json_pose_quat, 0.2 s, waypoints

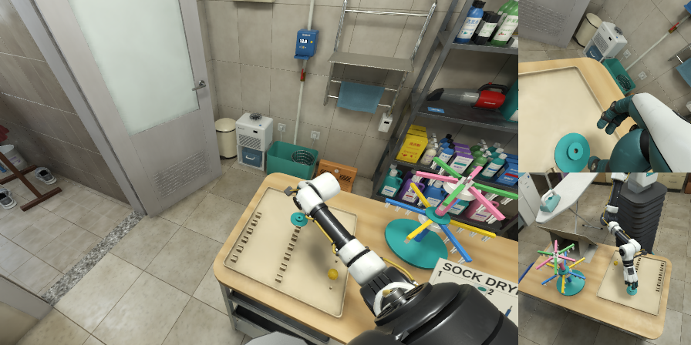R 477 -478 111, 0 0 -100, 91 -41 0, 38, tips 15 20 124, 24 73 126, 6 73 126, -10 40 66, -22 39 60. Base. Head -30 42. Camera 64 -47 790, 64 -37 -67, -50 -87 0
{"arm": {"position": [0.477, -0.478, 0.111], "rotation": [0.001, 0.838, 0.545, 0.000], "gripper": 0.038, "thumb": [0.015, 0.020, 0.124], "index": [0.024, 0.073, 0.126], "middle": [0.006, 0.073, 0.126], "ring": [-0.010, 0.040, 0.066], "little": [-0.022, 0.039, 0.060]}, "base": [0.000, 0.000, 0.000], "head": [-0.524, 0.731]}

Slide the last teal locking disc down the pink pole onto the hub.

{"arm": {"position": [0.478, -0.477, 0.077], "rotation": [-0.003, 0.841, 0.541, -0.002], "middle": [0.007, 0.073, 0.126], "little": [-0.021, 0.039, 0.060]}, "base": [0.000, 0.000, 0.001]}
